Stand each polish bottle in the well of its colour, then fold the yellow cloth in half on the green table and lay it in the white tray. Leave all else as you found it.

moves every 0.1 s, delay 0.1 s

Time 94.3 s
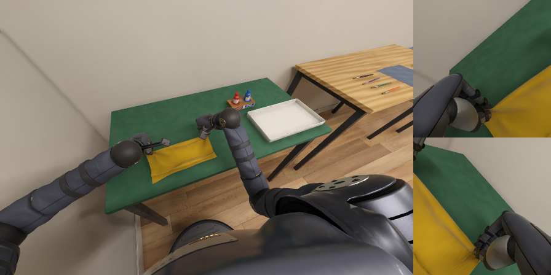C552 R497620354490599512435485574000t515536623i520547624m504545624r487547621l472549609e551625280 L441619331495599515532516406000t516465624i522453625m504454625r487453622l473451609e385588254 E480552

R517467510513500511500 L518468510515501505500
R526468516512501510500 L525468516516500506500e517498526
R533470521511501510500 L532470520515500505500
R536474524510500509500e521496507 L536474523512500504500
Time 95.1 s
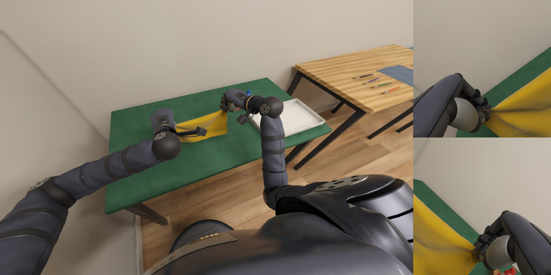C552 R522595372467585542447447566000t515536623i520547624m504545624r487547621l472549609e564624282 L468595347484585550526553419000t516465624i522453625m504454625r487453622l473451609e405587276 E480552

R537497533501508501500 L545496520502503500500e537491524
R537500534501509500500 L546499519500503500500e539496519
R537500533500509500500 L547500519500504500500e539491518
R537500533500509499500 L547500519500504500500e536478521
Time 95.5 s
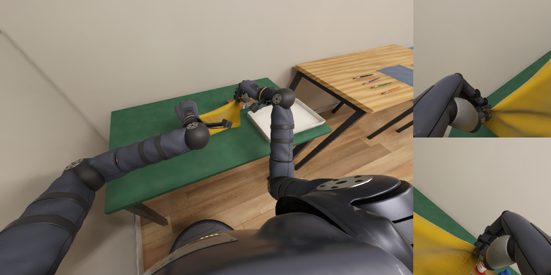C552 R539594387471584546456445571000t515536623i520547624m504545624r487547621l472549609e569620289 L488594356485584553522555419000t516465624i522453625m504454625r487453622l473451609e422584286 E480552

R536500534500509499500 L546500518500503499500e536472520
R536500534501509500500 L546500519500503499500e539480514
R535499532501509500500 L544499518500503500500e539490507
R532500529500508500500 L541499516500503500500e539495503
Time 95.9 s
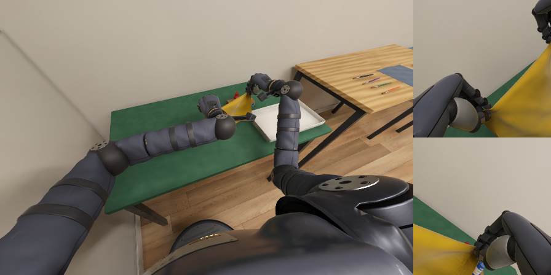C552 R556594402478584550466445576000t515536623i520547624m504545624r487547621l472549609e572615296 L509594364488584553518555418000t515465624i522453625m504454625r487453622l473451609e439574294 E480552

R525499522500507500500 L531499512500503499500e531495502
R516499514501505499500 L520500508e518491502
R507499507 L509500504501501500500
R502499502500501500500 L502499501
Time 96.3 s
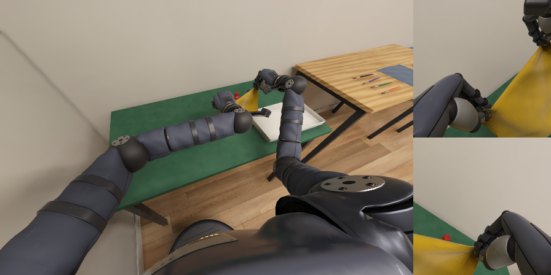C552 R566594411482584552472445579000t515536623i520547624m504545624r487547621l472549609e574611302 L521594369490584554516555418000t515465624i522453625m504454625r487453622l473451609e453571295 E480552

hold
hold
hold
hold
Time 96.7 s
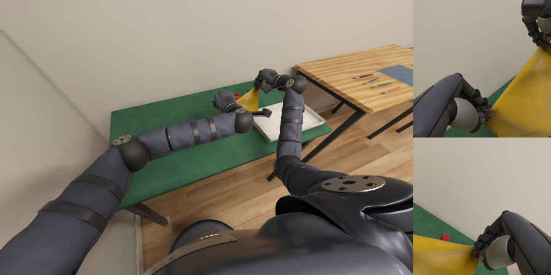C552 R566594411482584552473445579000t515536623i520547624m504545624r487547621l472549609e574610303 L522594369490583554515555418000t515465624i522453625m504454625r487453622l473451609e454570295 E480552

hold
hold
B501500496
B504500486
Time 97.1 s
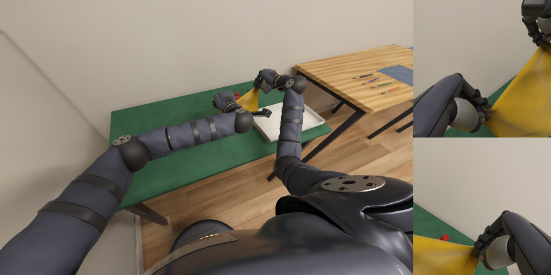C552 R566594411482584552473445579000t515536623i520547624m504545624r487547621l472549609e574610303 L522594369490583554515555418000t515465624i522453625m504454625r487453622l473451609e453570295 E480552

B508500471
R502501500 L502501500 B512500457
B516499445
L502500500 B518499437
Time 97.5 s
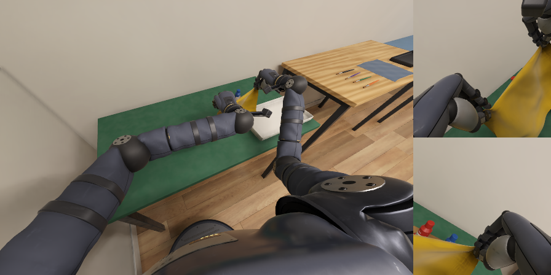C552 R567594411482584552473445579000t516536623i520547624m504545624r487547621l472549609e573610303 L522594369490583554515555418000t515465624i522453625m504454625r487453622l473451609e452570293 E480552

R501500500 B519499432
B520499429
L500499500500501500500 B521499428
R501500500 B520499431
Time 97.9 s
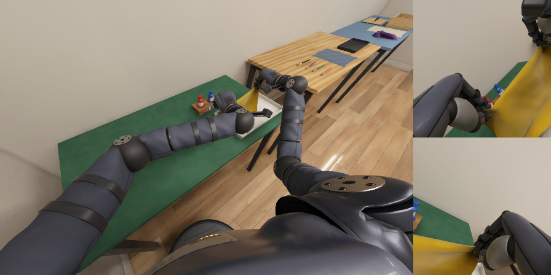C552 R567594411482584552473445579000t516536623i520548624m504545624r487547621l472549609e573610303 L522594369490583554515555418000t515465624i522453625m504454625r487453622l473451609e452570293 E480552

L500500500 B518499437
Lt502481493 B515499445
R499499499 B512499457
R498499499 B508499470
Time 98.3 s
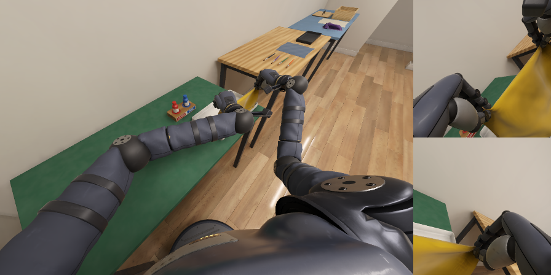C552 R567594411482584552473445579000t516536623i520548624m504545624r487547621l472549609e573610303 L522594369490584554515555418000t515465624i522453625m504454625r487453622l473451609e452570293 E480552

L498499499 B504500485
R497499500 L496499499
L497499499
hold
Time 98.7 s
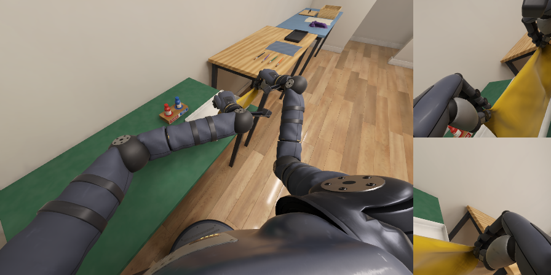C552 R566594411482584552473445579000t516536623i520548624m504545624r487547621l472549609e574610302 L521594369490583554515555418000t515465624i522453625m504454625r487453622l473451609e453570295 E480552

hold
R500500500 L501500500500499500500
L500500500
hold
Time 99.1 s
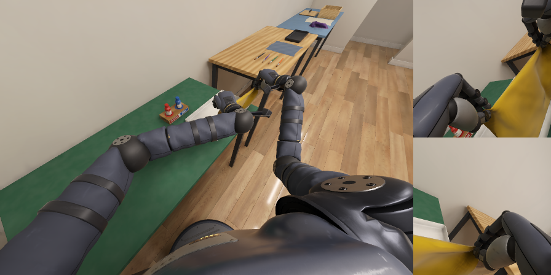C552 R566594411482584552473445579000t516536623i520548624m504545624r487547621l472549609e574610302 L522594369490583554515555418000t515465624i522453625m504454625r487453622l473451609e453570295 E480552

hold
hold
hold
R494498504 L498498501
R488497509 L496497501
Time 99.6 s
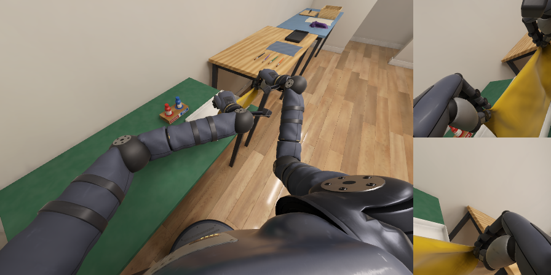C552 R566594411482584552473445579000t516536623i520548624m504545624r487547621l472549609e574610302 L522594369490583554515555418000t515465624i522453625m504454625r487453622l473451609e454571295 E480552

R480500515500499500500 L493500503499499500500
R476506519499499500500 L490507505
R481520516497499499500 L491521505497500499500
R487532510496500498500 L492532506496500499500
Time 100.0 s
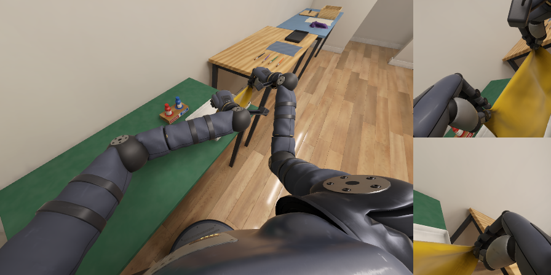C552 R558595417482584551472446579000t516536623i520548624m504545624r487547621l472549609e569608307 L519595371489584553516554418000t515465624i522453625m504454625r487453622l473451609e452571295 E480552

R486534511496500498500 L487534510496500499500
R482530515497500499500 L481531515496500499500e492508498
R477527518497500499500 L477527518496500499500e490504499
R475525519496501498500 L475524519496500499500
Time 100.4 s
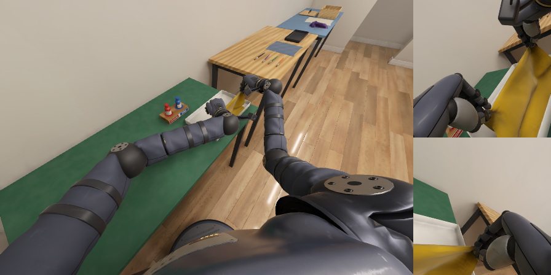C552 R551609423483587546470451582000t516536623i520548624m504545624r487547621l472549609e564608309 L513609375490587548517549414000t515465624i522453625m504454625r487453622l473451609e449576294 E480552

R476523518497500498500 L476523518496500499500
R479521517498500499500 L478522517497500499500
R481521515498500499500 L481521515498500499500
R482520514498500499500 L482520514498500499500
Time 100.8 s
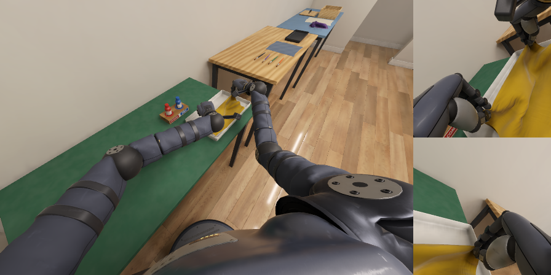C552 R541620431485590541469456585000t516536623i520548624m504545624r487547621l472549609e558603314 L503620383491590543518543412000t515465624i522453625m504454625r487453622l473451609e446578293 E480552

R482520513498500499500 L483520513498500500500
R483519513498501499500 L483520512498500500500
R487515511498501499500 L487516510498500500500
R491511507 L490511508
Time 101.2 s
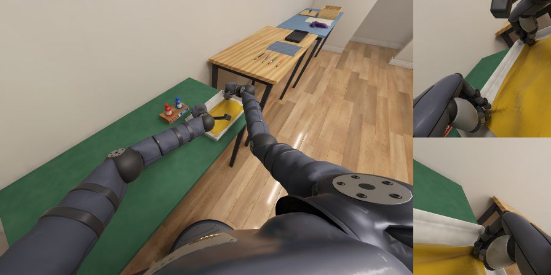C552 R534629437486592538469460586000t516536623i520548624m504545624r487547621l472549609e552597320 L495629389492591540518540410000t515465624i522453625m504454625r487453622l473451609e446581292 E480552

R495506503 L495505504
L498501500500500500500
hold
L500501500
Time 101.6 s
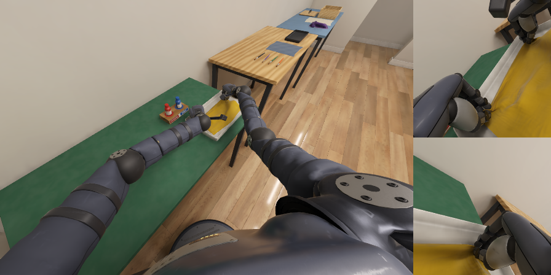C552 R531632439487592537469461587000t516536623i520548625m504545624r487547621l472549609e551594322 L493632391492592539518539410000t515465624i522453625m504454625r487453622l473451609e447581292 E480552

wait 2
Rm500496498
Rt501514495i500492497m500499499r500502500l500502500 Lt501484495i498508497m500502498r500498500l499498500
Rt500506499i501502500m500507501r500508501l499508501 Lt501492498i499496501m500494500r500492500l499493501
Rt500499501i502511501m500515502r500510500l499515501 Lt500501500i500489501m500488501r500490500l499489500
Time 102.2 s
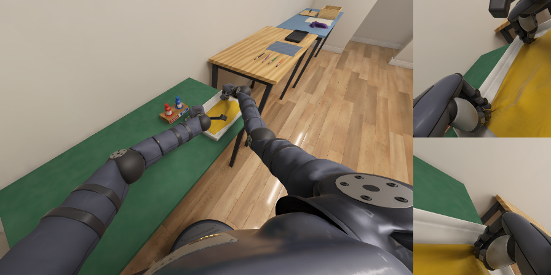C552 R531632439487592537469461587000t516536623i520548625m504545624r487547621l472549609e551594322 L493632391492592538518539410000t515465624i522453625m504454625r487453622l473451609e447581292 E480552

Rt499497501i501514502m500515501r500513501l500511500 Lt500503500i500487500m500488500r500487501
Ri501512500r500508500l501505499 Lt500505501i499487499m500489500r500492500
Ri500505500l501503499 Lt500503501i499493500m500495500l501495500
Rt500498500m500501500
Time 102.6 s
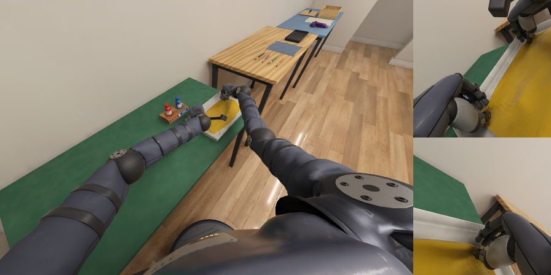C552 R531632439487592537469461587011t515534624i521561626m504560625r487560622l472561609e551594322 L493632391492592538518539410010t515466624i521441625m504441625r487440622l472440609e447581291 E480552

Ri500499500 Li500501500
R496499503 L496499504
R490497508t500498500i500501500m500501500r500502500l500502500 L490497508t500503500i500499500m500499500r500498500l500498500e497493503
R488487509t500489500i500510500m500510500r500510500l500510500 L488487509t500512500i500490500m500490500r500490500l500491500
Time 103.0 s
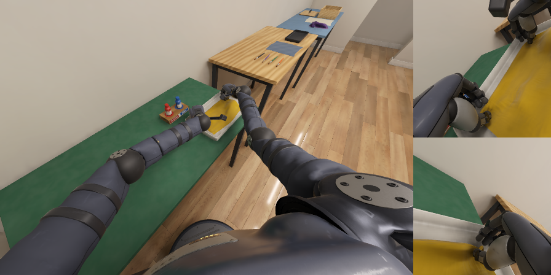C552 R530632440487592537469461587013t515533624i521561626m504561625r487561622l473564609e550593323 L492632392492592538518539410013t515467624i521439625m504439625r487439621l473437609e447581292 E480552

R490474507t500482500i500518500m500514500r501513500l501514500 L490474507t500519500i500482500m500486500r500486500l499484500
R496462502t500479500i500521500m500520500r501517500l499520500 L497462502t500521500i500479500m500481500r500482500l499481500
R503453498m500515500r500512500l500515500 L503454497m500485500l500485500
R508452494r500511500 L507452494r500490500e489478506
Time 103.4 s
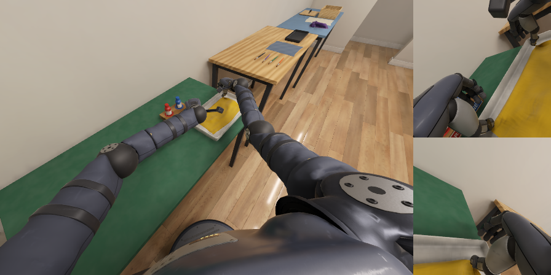C552 R527622443487592537469461587044t515517624i521577626m504575625r488574622l473578609e548588325 L489622395492592538518539410044t515484625i521423625m504425626r487425622l472422610e443576294 E480552

R510455493 L510455493e493471508
R509466493 L508465493e495475506
R506476495 L506476495e497483503
R503487498 L503488498
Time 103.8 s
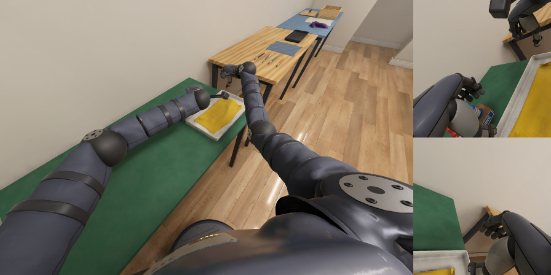C552 R530603440487592537469461587060t515509624i521584626m504584625r488584622l472587609e550589326 L492603392492592539518540410060t515491624i521416625m504416625r487416622l472413610e439565297 E480552

hold
R500500500 L500500500
hold
hold
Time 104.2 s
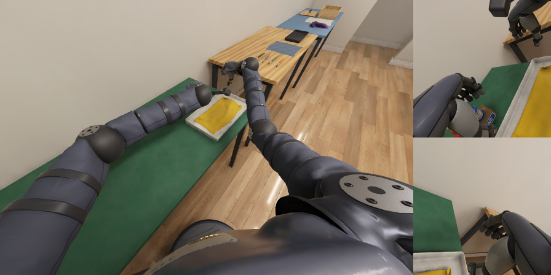C552 R531600439487592537469461587060t515509624i521584626m504584625r488585622l472587609e551588326 L493600391492592538518539410060t515491624i521416625m504416625r487415622l472413610e439563297 E480552

hold
hold
hold
hold
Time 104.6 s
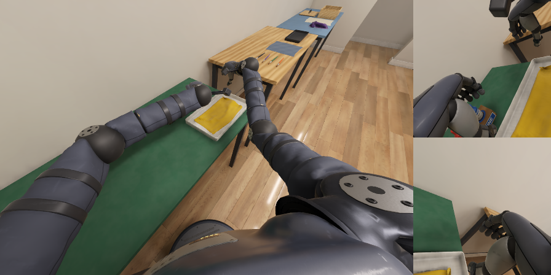C552 R531600439487592537469461587060t515509624i521584626m504584625r488585622l472587609e551588326 L493600392492592538518539410060t515491624i521416625m504416625r487415622l472413610e439563297 E480552

hold
hold
hold
hold
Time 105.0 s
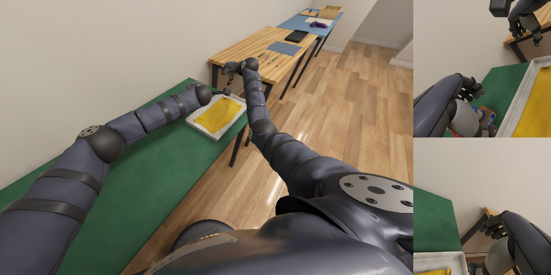C552 R531600439487592537469461587060t515509624i521584626m504584625r488585622l472587609e551588326 L493600391492592538518539410060t515491624i521416625m504416625r487415622l472413610e439563297 E480552

done
